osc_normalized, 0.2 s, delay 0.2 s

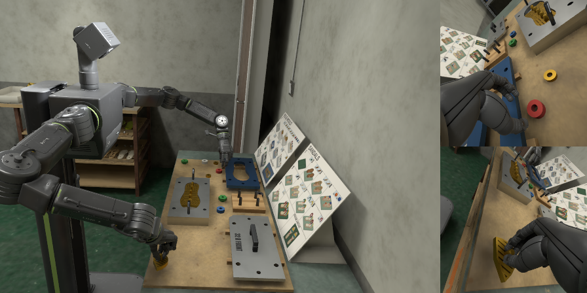R 362 -407 76, 0 -2 -100, 47 88 -2, 4, tips 13 31 104, 20 47 106, 5 47 105, -8 34 52, -17 33 47. L 563 297 64, 0 0 -100, -26 97 0, 38, tips 12 -14 104, 20 -65 105, 5 -65 105, -8 -34 55, -18 -33 50. Base. Camera 482 -1164 714, 4 93 -36, 100 -2 6

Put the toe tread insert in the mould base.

[0.092, 0.285, 0.091, 0.003, 0.005, -0.365, 1.00, 0.000, 0.000, 0.000, 0.000, 0.000, 0.000, 0.000, 0.000, 0.000, 0.001, -0.001, -0.011, -0.001, 0.000, -0.008, 0.000, 0.000, 0.000, 0.000, 0.000, 0.000, 0.06, 0.000, 0.000, 0.000, 0.000, 0.000, 0.000, 0.000, 0.000, 0.000, 0.000, 0.000, 0.000, 0.000, 0.000, 0.000, 0.000, 0.000, 0.000]
